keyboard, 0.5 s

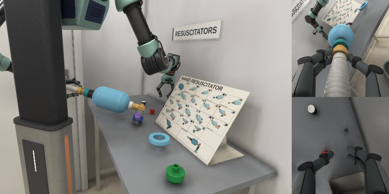R 133 280 1124, -11 97 22, 99 9 10, 31, tips 0 -25 145, 12 23 147, -12 23 147. L -377 243 1009, 97 26 -3, -22 75 -63, 31, tips 0 24 144, 12 -25 146, -12 -24 145. Base. Camera 396, 1 25 97, 100 -4 0

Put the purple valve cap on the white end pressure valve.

R> d17 f31 w42 k7 q5 l5 L> a3 s15 i18 e5 l5 x15
